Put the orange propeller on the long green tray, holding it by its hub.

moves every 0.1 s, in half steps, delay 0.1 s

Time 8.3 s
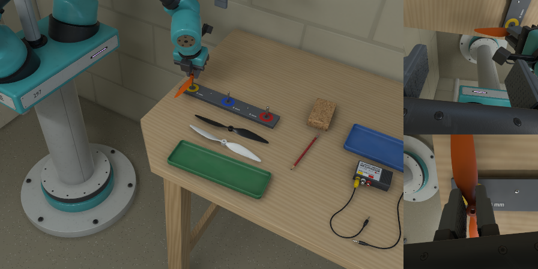C545 R497697518512595530593500464015 L523648538500600500446500416094

R512466450501530502500
R519478423500542500500
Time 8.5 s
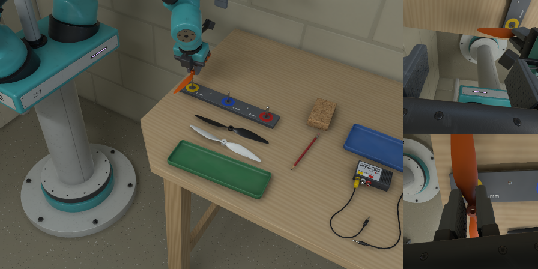C545 R498693513515595529589500455015 L523648538500600500446500416094

R524490405500550500500
R525498398500554500500
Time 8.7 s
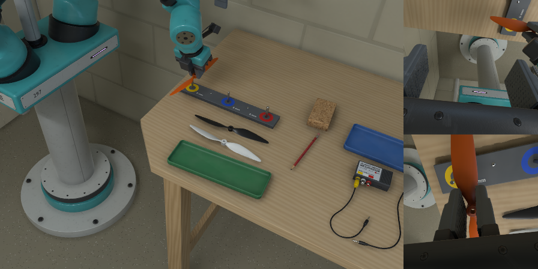C545 R501692503520595526579500439015 L523648538500600500446500416094

R527502397498554501500
R526506395498554501500
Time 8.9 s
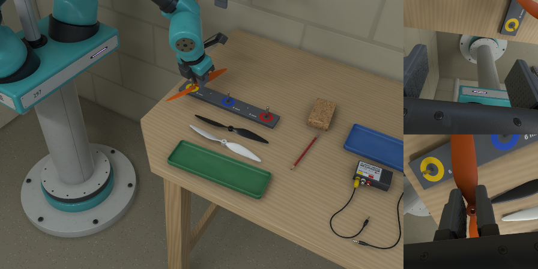C545 R504692491524595521565501424015 L523648538500600500446500416094

R524510396499552498500
R524512396499552498500
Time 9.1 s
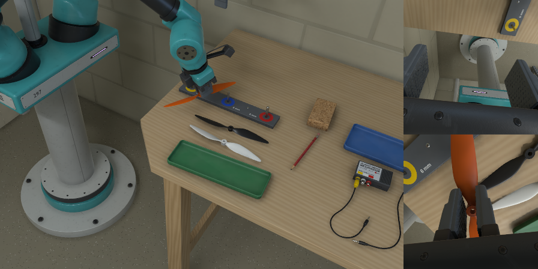C545 R507693477529595515544500410015 L523648538500600500446500416094

R524514396498554501500
R524518396498554501500
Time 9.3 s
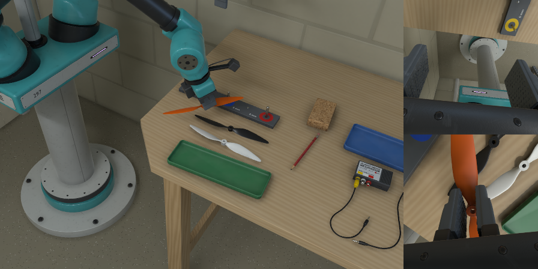C545 R510695466531595508525500403015 L523648538500600500446500416094

R524520396499554498500
R523522397499552498500
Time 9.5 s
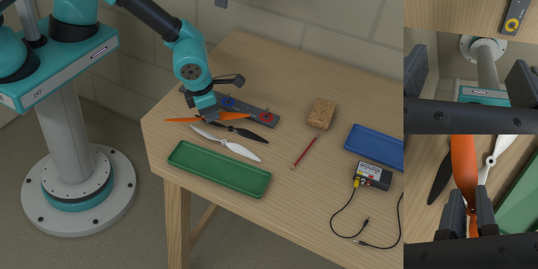C545 R512697458532595504510501401015 L523648538500600500446500416094

R523524397497552499500
R523530403497552499500
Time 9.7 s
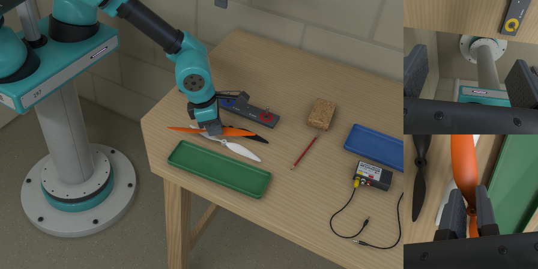C545 R514699446532595497491500400015 L523648538500600500446500416094

R520534409500550500500
R514534432500538500500
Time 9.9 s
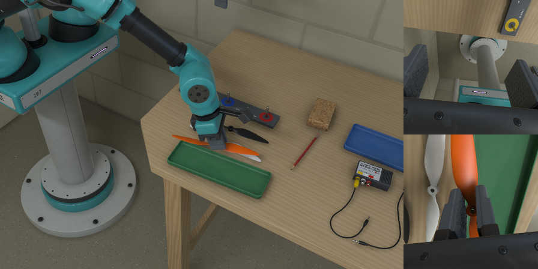C545 R516703436531595491472500404015 L523648538500600500446500416094

R511526457497526499500
R506514480497514499500
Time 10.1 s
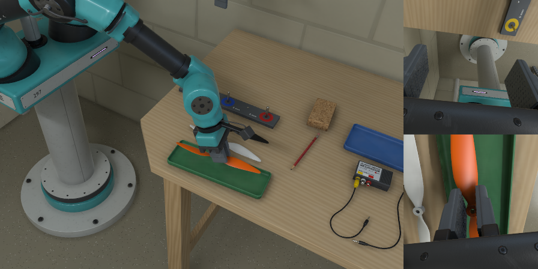C545 R517706431530595488462500407015 L523648538500600500446500416094

hold
R500500500
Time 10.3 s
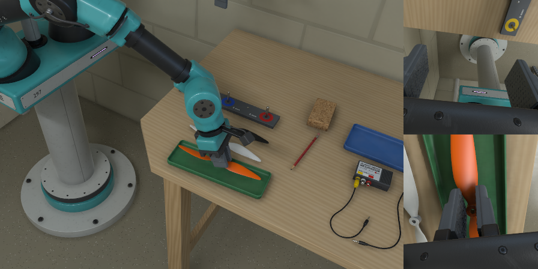C545 R518706430530594487460500408015 L523648538500600500446500416094

hold
R501502502
R503512501
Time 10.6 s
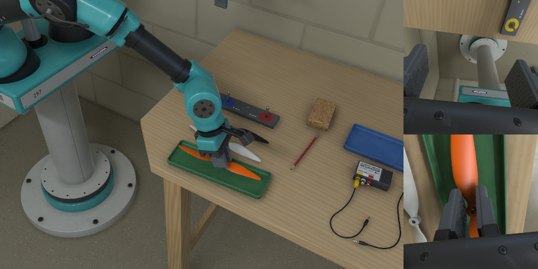C545 R518707431530594487460500408015 L523648538500600500446500416094

R504522500
R502526499500498500500
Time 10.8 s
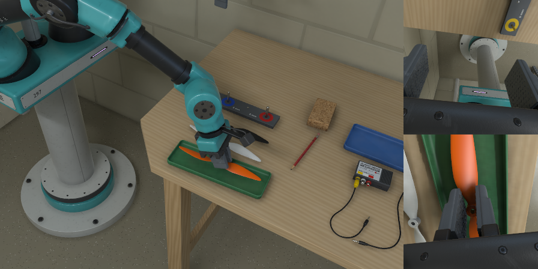C545 R518709430530595487461500408015 L523648538500600500446500416094

R503522501
R500516500
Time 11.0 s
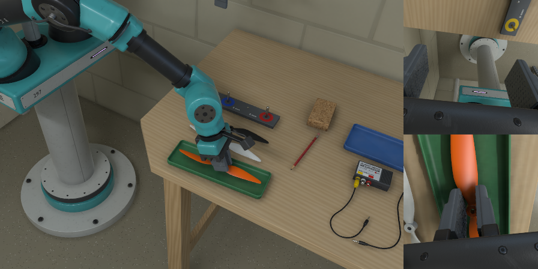C545 R518711431530595487461500408015 L523648538500600500446500416094

R500510500
hold
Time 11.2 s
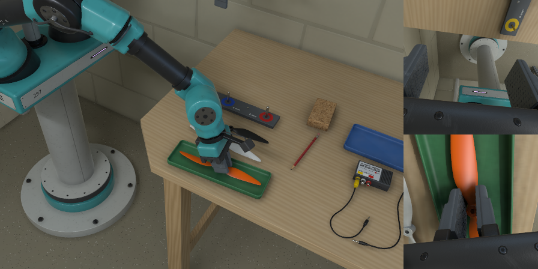C545 R518712431530594487461500408015 L523648538500600500446500416094

hold
hold
R500500500500500500510
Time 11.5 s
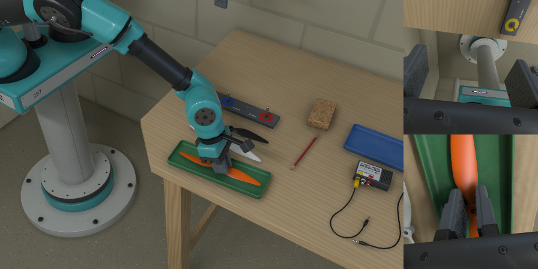C545 R518712431530594487461500408015 L523648538500600500446500416094

hold
hold
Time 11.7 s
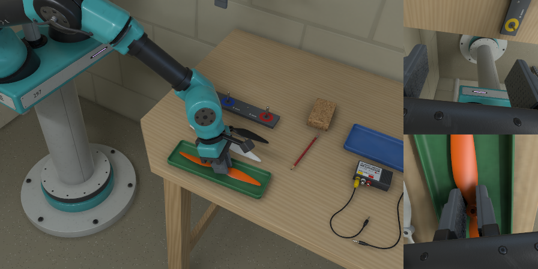C545 R518712431530594487461500408024 L523648538500600500446500416094

hold
R500490500500500500519
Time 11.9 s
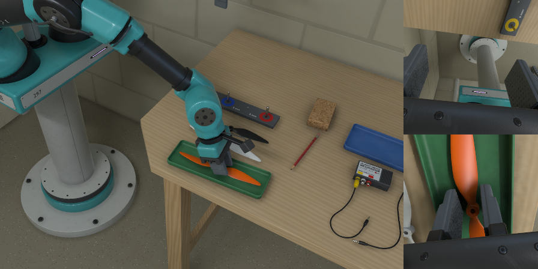C545 R518712431530594487461500408025 L523648538500600500446500416094

R498470501
R491442504500500500536
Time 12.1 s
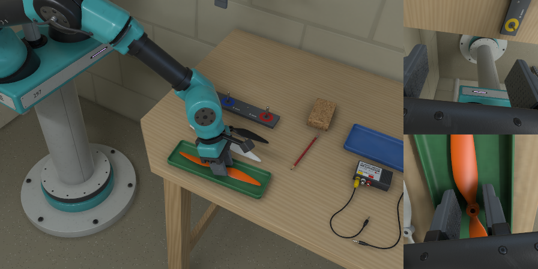C545 R518710431530594487461500408043 L523648538500600500446500416094

R482420508
R476410511500500500540
